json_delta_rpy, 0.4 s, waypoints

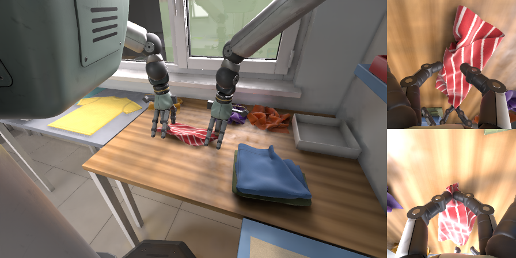R 433 -291 46, 4 9 -100, -96 28 -1, 0, tips 0 -8 144, 23 103 129, 0 9 146, -23 102 130. L 465 -88 66, -3 -10 -99, 96 -29 0, 28, tips 0 24 145, 23 -102 129, 0 -22 146, -23 -103 129. Base. Camera -160 -244 482, 81 8 -58, 6 -100 -5

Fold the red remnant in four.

{"right": {"position": {"x": -0.1, "y": -0.1, "z": 0.0}, "thumb": {"thumb_x": 0.0, "thumb_y": 4.1, "thumb_z": -1.6}, "index": {"index_x": 0.0, "index_y": -0.1, "index_z": 0.1}, "middle": {"middle_x": 0.0, "middle_y": -6.1, "middle_z": -2.3}, "ring": {"ring_x": 0.0, "ring_y": 0.1, "ring_z": 0.1}}, "left": {"position": {"x": 0.2, "y": 1.5, "z": 0.1}, "grip": 0.22, "thumb": {"thumb_x": 0.0, "thumb_y": 0.1, "thumb_z": 0.0}, "index": {"index_x": 0.0, "index_y": 0.6, "index_z": -0.3}, "middle": {"middle_x": 0.0, "middle_y": -0.1, "middle_z": -0.1}, "ring": {"ring_x": 0.0, "ring_y": -0.3, "ring_z": -0.2}}}
